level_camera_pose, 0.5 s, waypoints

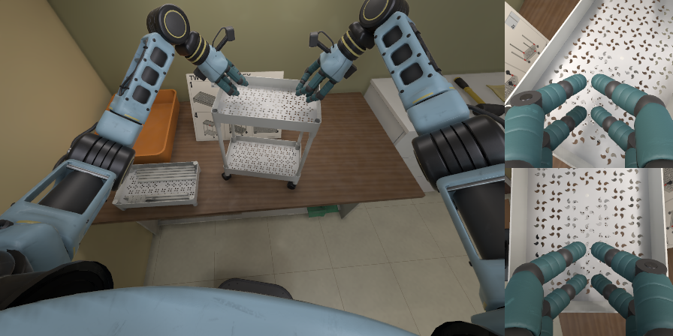R 148 347 487, -50 86 7, 15 0 99, 4, tips 19 -10 131, 19 10 131, -19 10 131, -19 -10 131. L -40 346 521, 60 76 23, 36 0 -93, 4, tips 19 10 131, 19 -10 131, -19 -10 131, -19 10 131. Base. Head 8 56. Camera 748, 0 83 56, 100 0 0
R537587372450586507515500599004t500500500i500500500m500500500r500500500 L490587380560576523536500407004t500500500i500500500m500500500r500500500 B500500500 E500500

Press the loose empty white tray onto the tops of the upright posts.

R537595372450586507514500599004m500501500 L490595380560577523536500407004t500500501
